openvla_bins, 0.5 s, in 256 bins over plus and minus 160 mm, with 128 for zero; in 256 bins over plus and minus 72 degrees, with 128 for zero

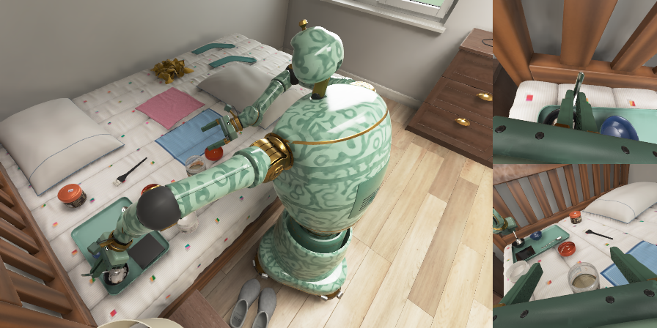R -165 -110 1021, -90 43 3, -32 -72 61, 110. L -474 341 763, -62 77 15, -63 -60 50, 7. Base. Camera 923, 2 -65 -76

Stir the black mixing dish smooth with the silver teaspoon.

128 128 128 128 128 128 255 131 125 122 123 123 132 0 128 128 128
